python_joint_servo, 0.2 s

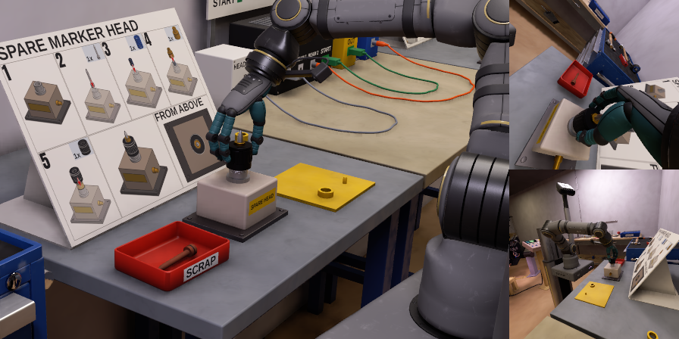R joints -105 -49 -95 98 -14 66 -72, 456 -7 112, 0 0 -100, 19 98 1, 43, tips 13 11 105, 20 67 105, 6 67 105. Torso joints 516. Base. Camera -309 904 536, 59 -73 -36, -77 -64 5
arm.servo_j([-1.834, -0.856, -1.662, 1.707, -0.243, 1.145, -1.260])
arm.gripper.move(0.043)
arm.move_thumb(0.013, 0.011, 0.105)
arm.move_index(0.020, 0.067, 0.105)
arm.move_middle(0.006, 0.067, 0.105)
torso.move(0.516)
base.move(0.000, 0.000, 0.000)

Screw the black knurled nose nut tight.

arm.servo_j([-2.093, -1.012, -1.701, 1.428, -0.357, 1.556, -1.609])
arm.gripper.move(0.044)
